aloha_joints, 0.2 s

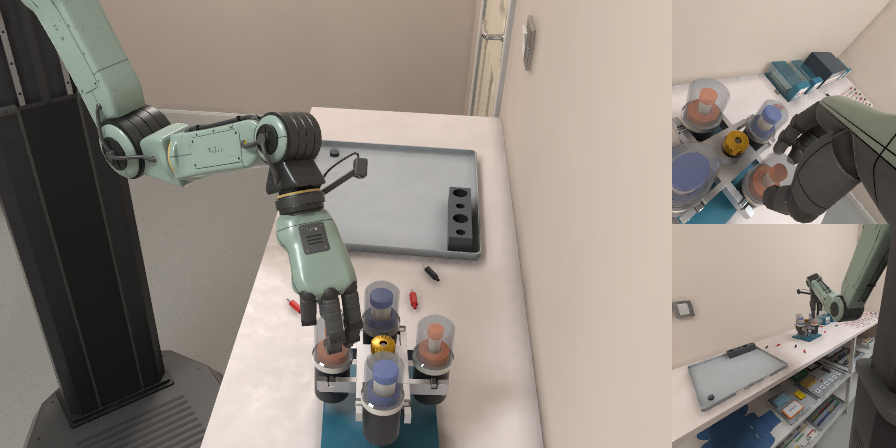R joints -20 23 93 -21 -84 33, 695 166 181, 3 2 -100, 96 -29 2, 42, tips 20 24 148, 32 85 149, 7 85 148, -13 52 67. Torso joints 816. Base. Camera 1317 -233 883, -68 44 -58, 54 84 0
[-0.353, 0.406, 1.619, -0.366, -1.462, 0.583, 0.36, 0.020, 0.024, 0.148, 0.032, 0.085, 0.149, 0.007, 0.085, 0.148, -0.013, 0.052, 0.067, 0.816, 0.000, 0.000, 0.000]

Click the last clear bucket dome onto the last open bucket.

[-0.352, 0.411, 1.639, -0.363, -1.493, 0.570, 0.23, 0.026, 0.080, 0.124, 0.028, 0.058, 0.141, 0.007, 0.060, 0.139, -0.013, 0.052, 0.067, 0.816, 0.000, 0.000, 0.000]
